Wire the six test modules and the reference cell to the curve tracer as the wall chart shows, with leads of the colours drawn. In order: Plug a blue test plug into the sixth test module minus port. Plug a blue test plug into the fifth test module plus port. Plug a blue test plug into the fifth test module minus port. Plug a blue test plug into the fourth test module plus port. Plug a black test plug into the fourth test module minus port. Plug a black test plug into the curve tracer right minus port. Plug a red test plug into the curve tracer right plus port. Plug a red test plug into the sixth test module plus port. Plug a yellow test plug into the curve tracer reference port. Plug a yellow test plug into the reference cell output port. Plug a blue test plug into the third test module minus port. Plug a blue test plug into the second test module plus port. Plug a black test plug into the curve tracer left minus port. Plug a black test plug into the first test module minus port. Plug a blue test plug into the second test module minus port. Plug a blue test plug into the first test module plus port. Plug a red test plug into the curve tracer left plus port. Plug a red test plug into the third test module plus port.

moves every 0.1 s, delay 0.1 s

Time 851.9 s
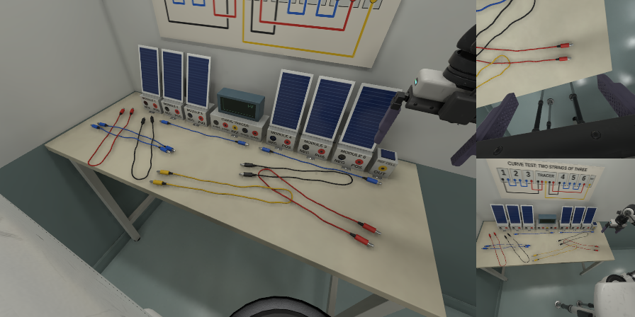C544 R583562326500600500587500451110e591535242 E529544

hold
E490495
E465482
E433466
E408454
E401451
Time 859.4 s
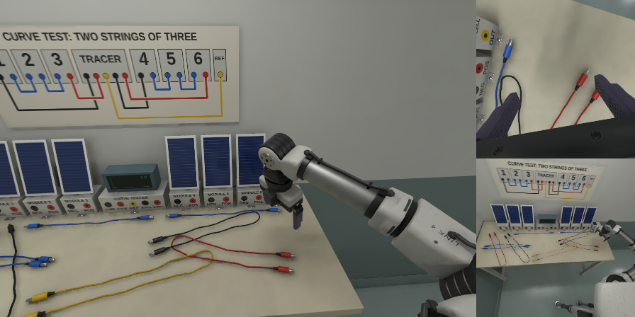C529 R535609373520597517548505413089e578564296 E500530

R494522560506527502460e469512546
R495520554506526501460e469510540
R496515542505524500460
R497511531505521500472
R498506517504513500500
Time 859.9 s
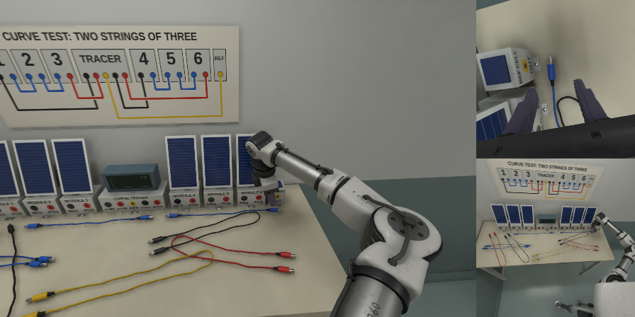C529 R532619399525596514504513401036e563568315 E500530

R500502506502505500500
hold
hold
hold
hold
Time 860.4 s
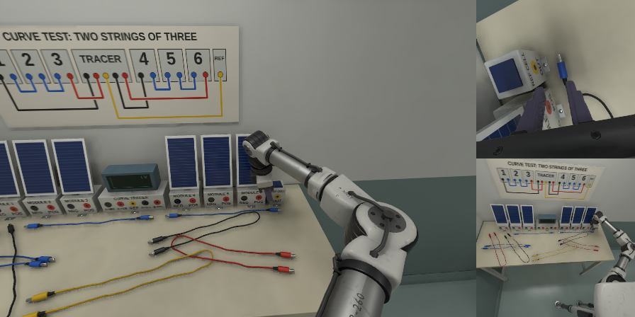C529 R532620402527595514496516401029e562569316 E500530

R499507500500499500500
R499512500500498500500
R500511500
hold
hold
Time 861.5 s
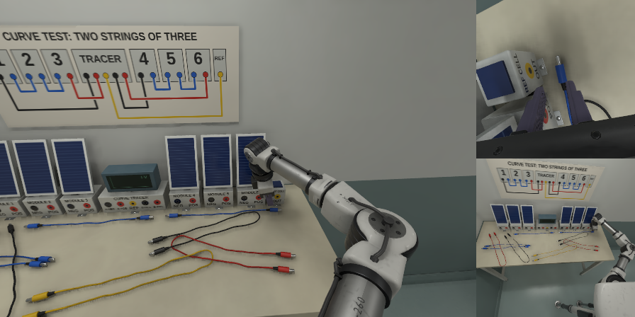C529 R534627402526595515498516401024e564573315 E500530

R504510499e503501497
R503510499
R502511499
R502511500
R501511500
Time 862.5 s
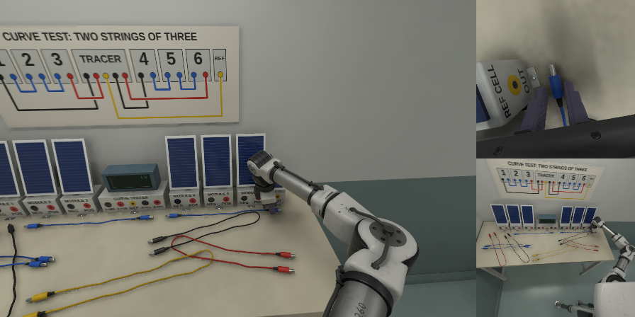C529 R536636401526595515498516401024e565577314 E500530

R500500500500500500476
hold
hold
hold
hold
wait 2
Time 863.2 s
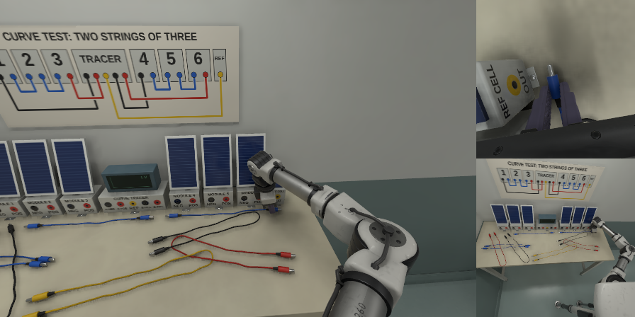C529 R536637401526595515498516401014e565577314 E500530

hold
R499490497500498500500
R497480494500495500500
R496475494499486500500e506485493
R494476496498477500500e506486493
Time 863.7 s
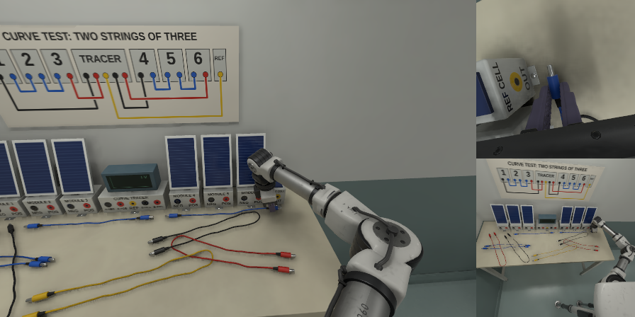C529 R535631400525595516504516401014e566574312 E500530

R491477497497470499500e506486492
R487478497497467499500e505489493
R481481497497465499500e502493497
R476486497497463498500e500494499
R473492497497462497500e499496500
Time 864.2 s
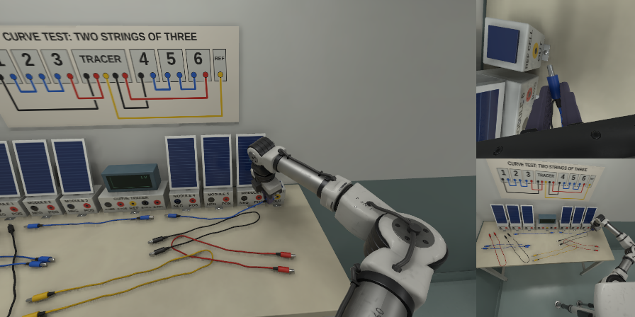C529 R528621398516596523557510418014e568569310 E500530

R472497497498462497500e498500502
R472499498498463498500e497503504
R472500498498464497500e496503505
R474502498499466497500e496504505
R476506499500468497500e496506505
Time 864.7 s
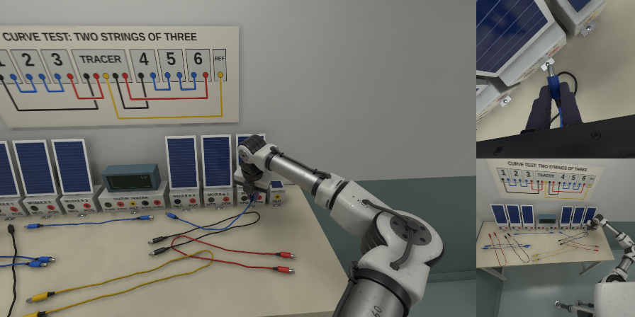C529 R514619397505597526596503471014e566570312 E500530

R481510501500473498500e496507505
R484515502500480498500
R490517503500489499500
R495517503
R500511503
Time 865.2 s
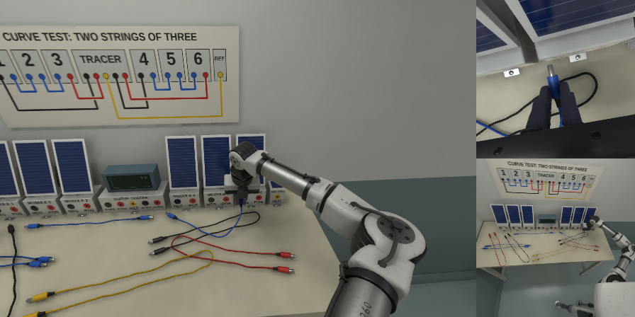C529 R506626398498597526600500507014e564574314 E500530

R500504501500500500500
hold
hold
R501500500
R503501501
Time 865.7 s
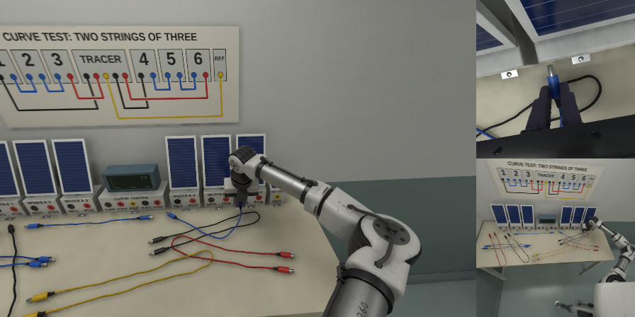C529 R505628398498597526600500507014e564575314 E500530

R505501501
R506501501
R506501501
R506502501
R506502501
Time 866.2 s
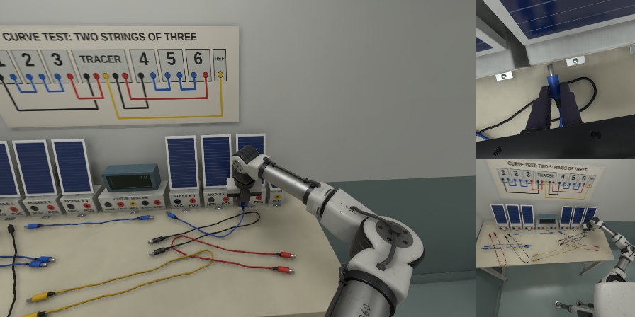C529 R508628399498597526600500507014e565575313 E500530

R505502501
R505501501
R503501501
R501500502
R499500504
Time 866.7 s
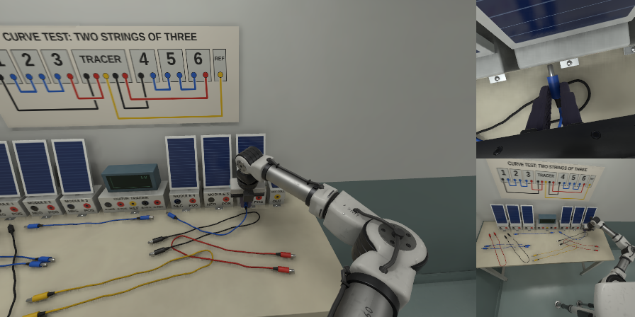C529 R510629400498597526600500507014e566576313 E500530

R499500505
R499500506
R499500507e497496502
R499500507
R500500507
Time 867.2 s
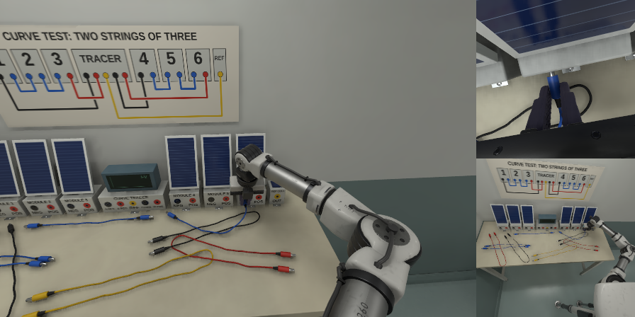C529 R510628402498597525600500507014e564574315 E500530

R499500508
R499500510
R499501511
R499500509
hold
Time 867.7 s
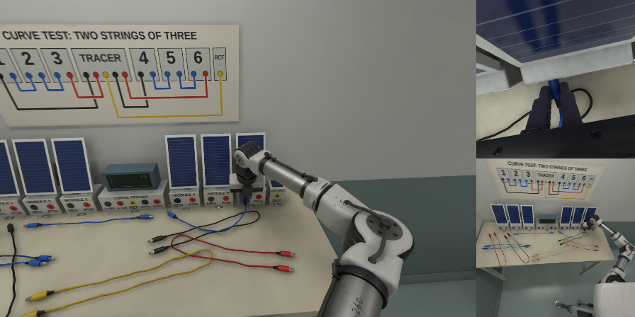C529 R510628404499597524600500507014e562574317 E500530

R500500507
R500500504
R500501502
R500500500
R500500500
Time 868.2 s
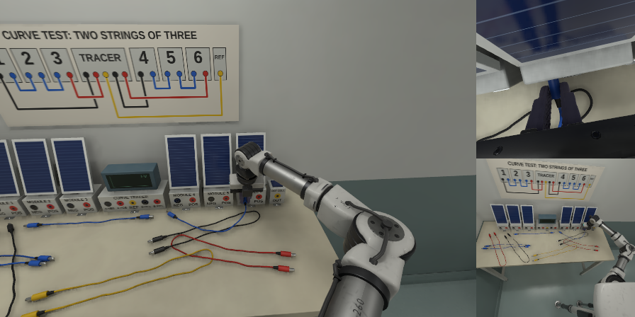C529 R510628403498597525600500507014e563574316 E500530

hold
R500500500
hold
R500500500500500500515
hold
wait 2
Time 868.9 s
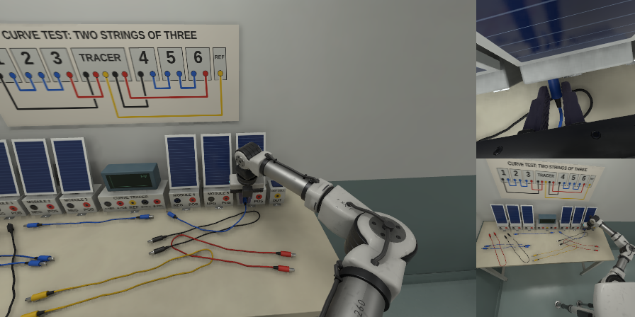C529 R510628403498597525600500507029e563574315 E500530

R500498499
R498488497
R493479495500498500500
R475478492500493500500
R457484491500486500500e487490510
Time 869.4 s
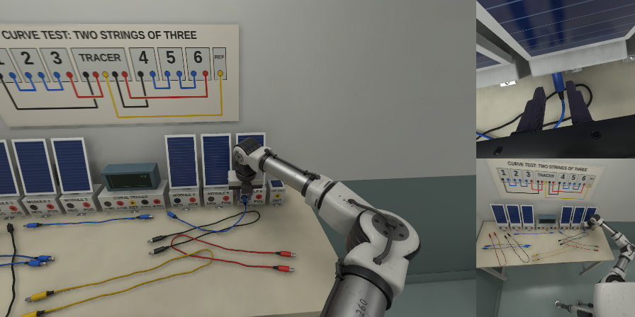C529 R506621401497597526599500511029e562572316 E500530

R444492491500482500500e480493516
R439499491500480500500e476500519
R437502491500478500500e472504521
R437503491500477500500e471505520
R438503491500477501500e467504521
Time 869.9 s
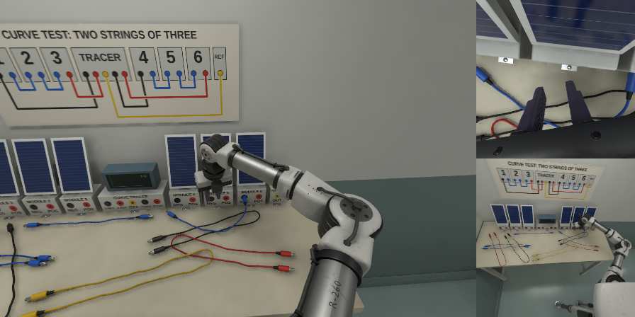C529 R475619397488597523589500546029e550571326 E500530

R439502491500477501500e465504520
R443502492500478500500e466504517
R450502493501479500500e469503514
R461501494501480501500
R472501496500483501500
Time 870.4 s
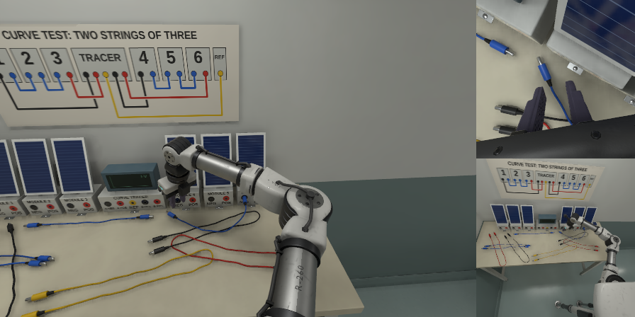C529 R447621393480597517564500577029e533573334 E500530

R485500498500490500500
hold
hold
hold
R500505501501500500495
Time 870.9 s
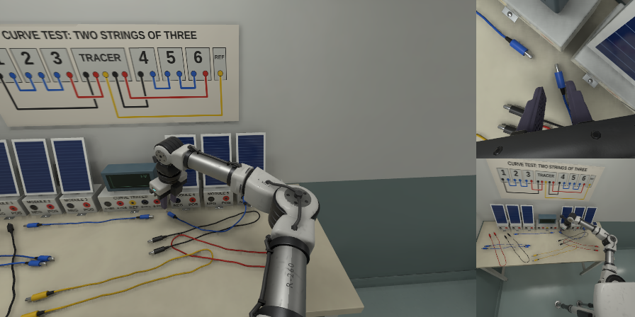C529 R443621393479597515557500582029e530574335 E500530

R500509502
R501511502502499499500
R501510502502499498500
R501511502502499498500
R501511502502500498500
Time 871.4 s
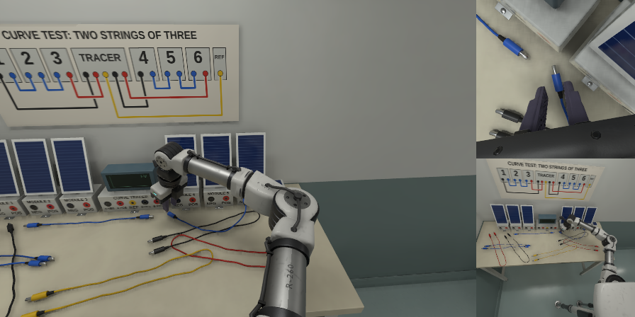C529 R444626394481597518556496583024e530576335 E500530

R501511502502500499500e502500499
R500510502503500499500
R501510501
R500510500502499499500
R501511500
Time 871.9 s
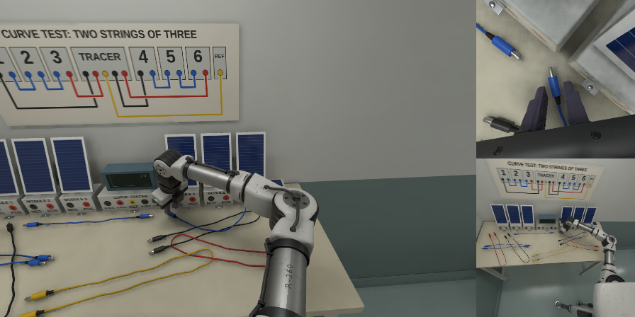C529 R444631394483596521555492583024e531577335 E500530

R500511501
R500510501
R500509500
hold
hold
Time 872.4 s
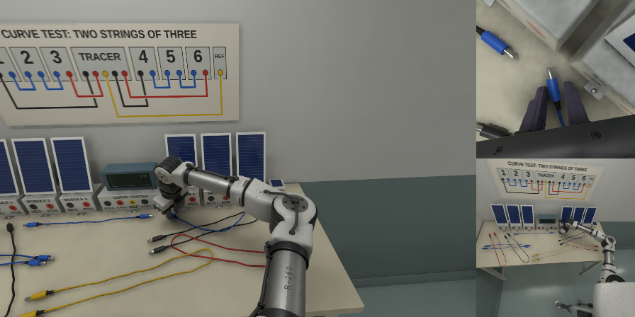C529 R444636395483596521555491583024e531579335 E500530

R500500500
R500500500500500500476
hold
hold
hold
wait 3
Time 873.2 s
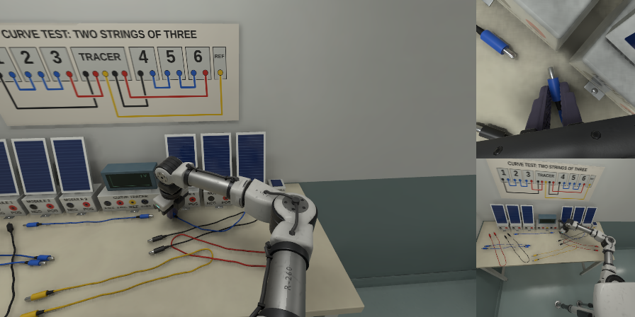C529 R444635395483596522555491583014e531579335 E500530

hold
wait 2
R502488494499503500500
R507474489499506500500
R520460491499515501500e516475493
R535457496498524501500
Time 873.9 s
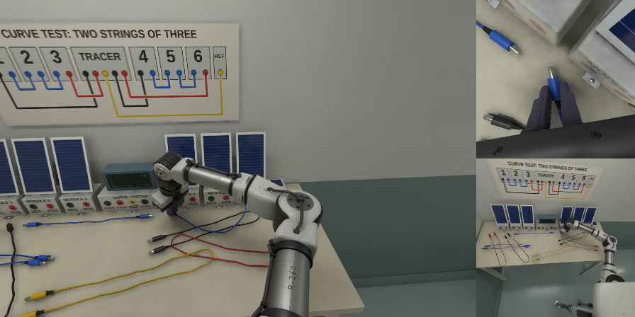C529 R447626392484596523563492577013e535574333 E500530

R552469502497531502500
R564487504497534503500e539493480
R571498506498535503500e542496476
R570502506499533502500e539497475
R561510506499529502500e531504479
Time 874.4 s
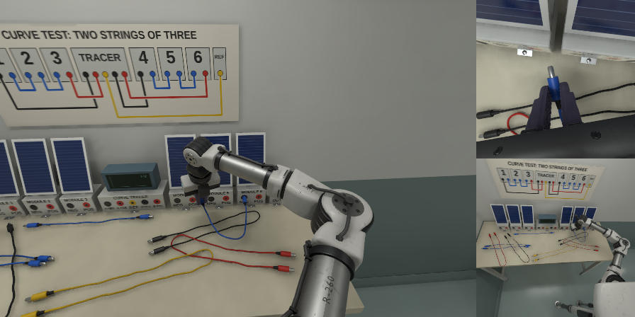C529 R479619393494596526596498529013e553569323 E500530

R548517508499523502500e521507485
R528522508499514501500
R511520506
R502513502
R500505501
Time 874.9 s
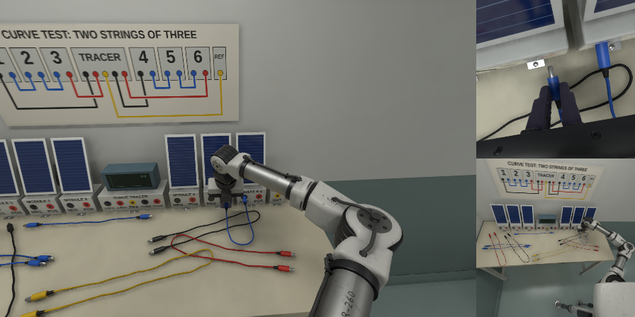C529 R493627396498597526600500506013e559573319 E500530

hold
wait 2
R499499502
R499499504
R499499506
R500500506
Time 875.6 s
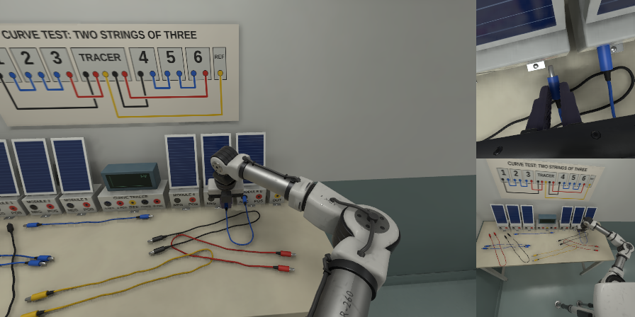C529 R493627397498597526600500507013e558574320 E500530

R500500505
R500500505
R499500506
R499500506
R499500507
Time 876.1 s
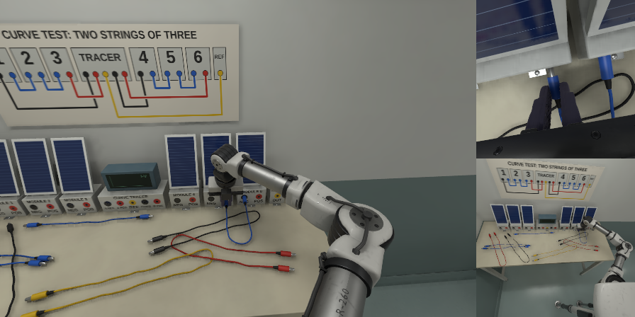C529 R493627400498597525600500507013e557574321 E500530

R499500507
R499500508
R499500508
R499501510
R499501511
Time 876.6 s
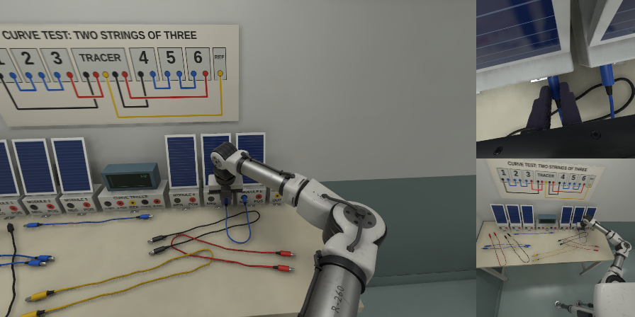C529 R493627402499597524600500507013e554574323 E500530

R499501509
hold
R499500506
R499500503
R500500501e504497497
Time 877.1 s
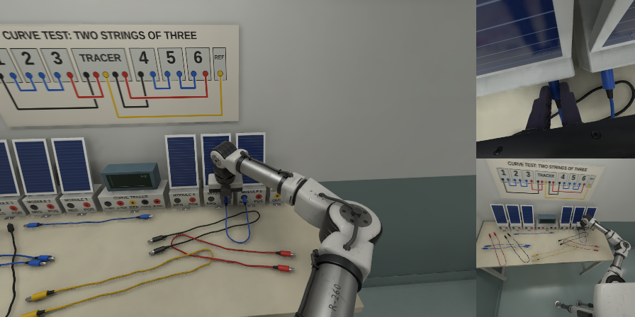C529 R492627403499597524600500506013e554574323 E500530

R500500499
hold
hold
R499500499500500500516
hold
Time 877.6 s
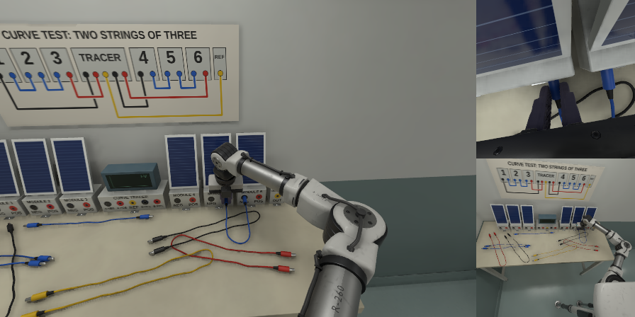C529 R493628403498597526600500506013e555574322 E500530

hold
hold
hold
hold
R500497500
R497486497
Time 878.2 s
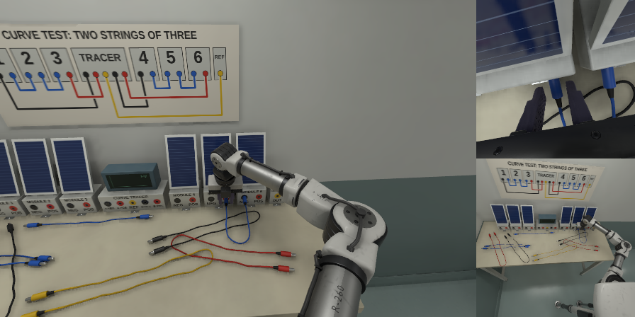C529 R492627402498597526600500507029e555574322 E500530

R489477494500504501500
R469478491500515501500e481484511
R449487490500525502500e466485520
R437496490500532503500e455492525
R434500491501535504500e449497525
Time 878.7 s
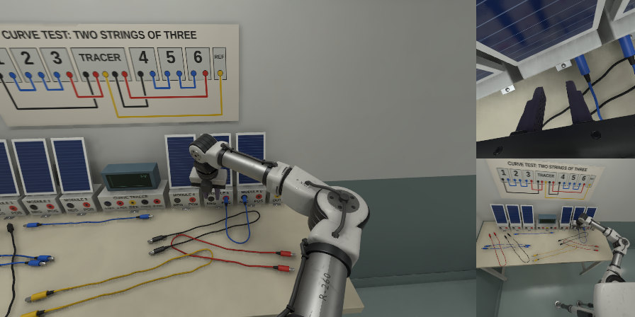C529 R474619398503597526597503476029e543568329 E500530

R433502491501538504500e441498524
R433502491502540503500e436496520
R432502491502540503500e431499516
R434502491503539503500e430503511
R439502491503538503500e430504506
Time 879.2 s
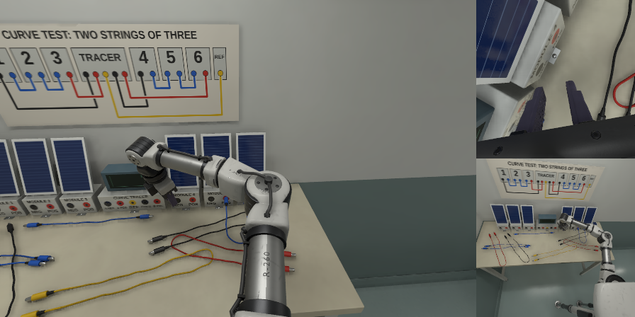C529 R439620394515596523558510419029e509567339 E500530

R446502493504537502500e433502500
R457502494504533501500e443502496
R469501496503528501500
R485500498502516501500
R496500500501506500500
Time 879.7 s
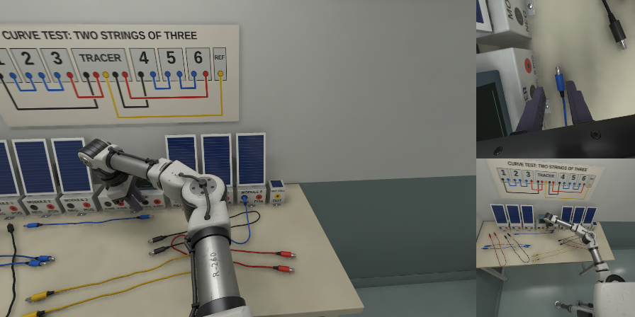C529 R419621391524595517510515402029e483569337 E500530

hold
R500500500
R499501500500499500495
R500505501
R500508501
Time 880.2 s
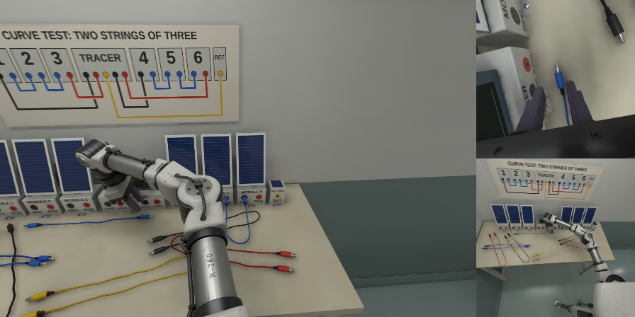C529 R419621392525595517509516402029e483569337 E500530

R500510502
R500510502
R500511502
R500511501
R500510501
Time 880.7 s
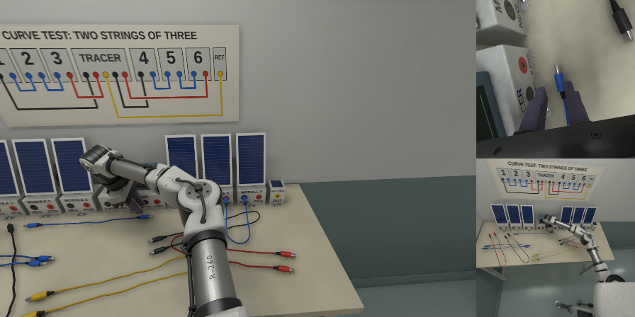C529 R419627393525595517509515402024e483572337 E500530

R500510501
R500510501
R500511501
R500511500
R500510500e500502500
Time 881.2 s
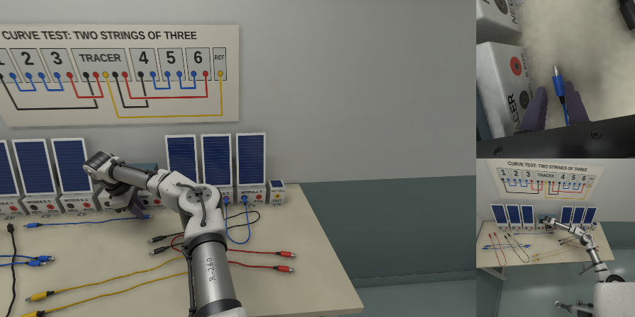C529 R419633393525595517509515402024e483576338 E500530

R500509500
R500507500
R500505500
hold
hold
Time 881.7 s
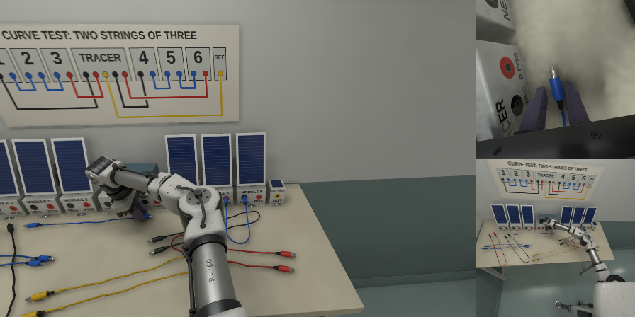C529 R419636393525595518509516402024e483576338 E500530

R500500500500500501476
hold
R500500500500500500500
hold
hold
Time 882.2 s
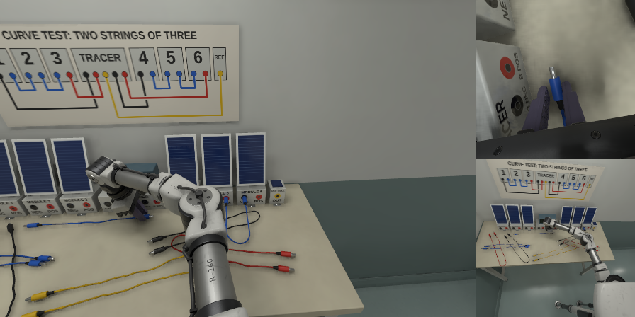C529 R419636393524595518509516402014e483577338 E500530

hold
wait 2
R502490494500497500500
R506478488499493500500
R513465490498484500500e526478503
R521460495497475499500
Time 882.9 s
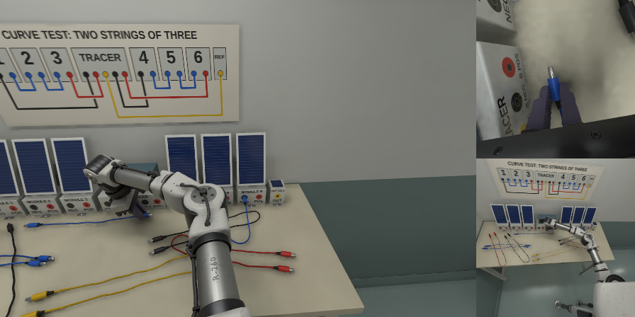C529 R421630390523596519517515403013e489572339 E500530

R536468500497468498500
R549482502497464498500
R556494504497461498500e569494495
R558498505497460497500e568498490
R558500504497460496500e563499486
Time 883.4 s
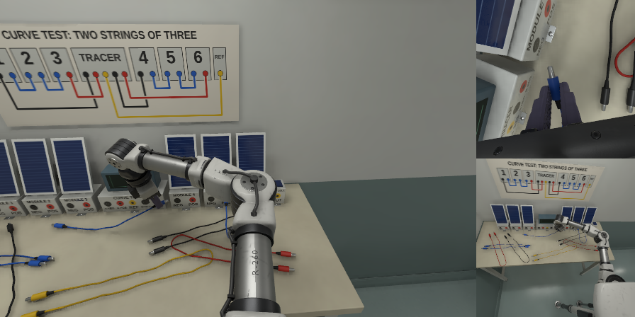C529 R442618390512596525571509430013e520566337 E500530

R557501504497461496500e560502482
R556501505498462496500e556503479
R555502505499465497500e550505478
R547509506500470497500
R536516506500476497500
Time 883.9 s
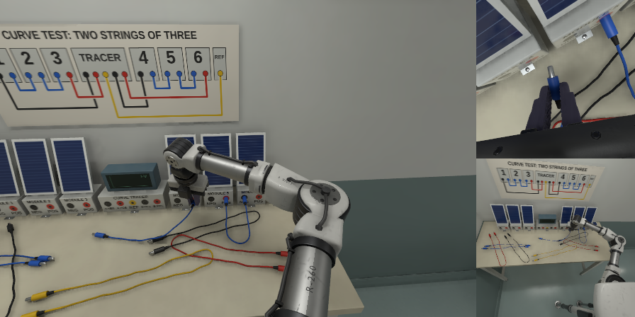C529 R472619392501596526599502489013e548568326 E500530

R520521506500486498500
R507519506500495499500
R501513503
hold
R500500500500500500500
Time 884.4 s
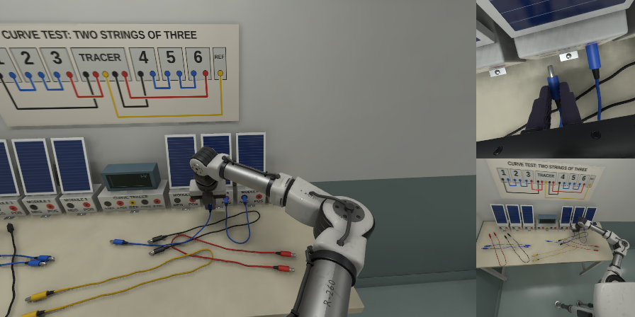C529 R479627395498597526600500506013e551573325 E500530

hold
hold
R500500502499500500500
R500501504
R499501506498500500500
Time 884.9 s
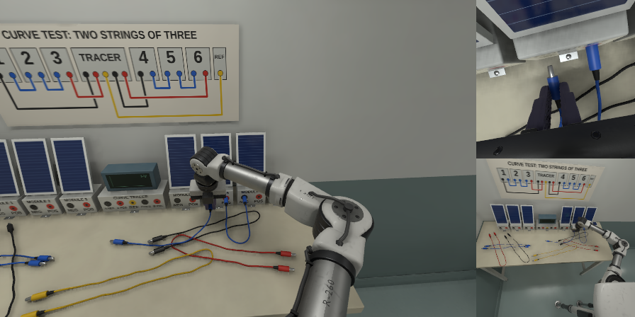C529 R479627396498597525600500506013e551574325 E500530

R499501505
R499500505
R500500505
R500500506
R500500506e498497501
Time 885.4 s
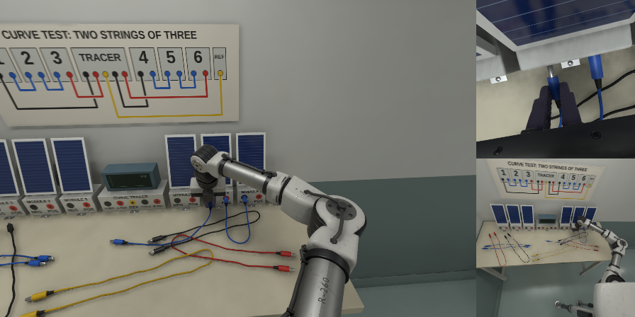C529 R479628398498597523600500506013e548574327 E500530

R500500506
R499499507
R499499508
R499499509
R499498508
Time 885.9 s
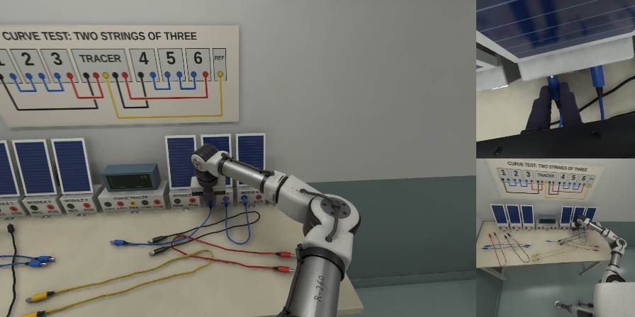C529 R479629401499598522600500506013e546574328 E500530

R499499509
R499499511
R499499509
hold
R499499506
